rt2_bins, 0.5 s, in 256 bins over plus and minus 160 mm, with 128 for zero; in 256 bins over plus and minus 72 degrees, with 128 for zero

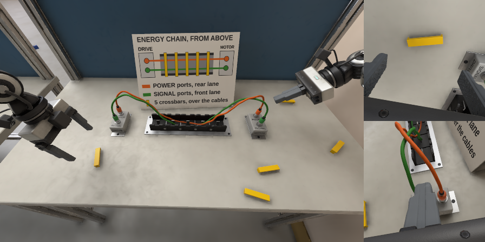R 500 -325 152, 2 79 -61, 100 -2 0, 0. L 360 307 108, 0 -27 -96, 100 -8 2, 96. Base. Head 0 50. Camera 117 0 492, 64 0 -77, 0 -100 0

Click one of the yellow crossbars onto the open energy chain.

0 128 128 128 128 128 128 255 121 137 110 121 130 159 32 128 128 128 128 128
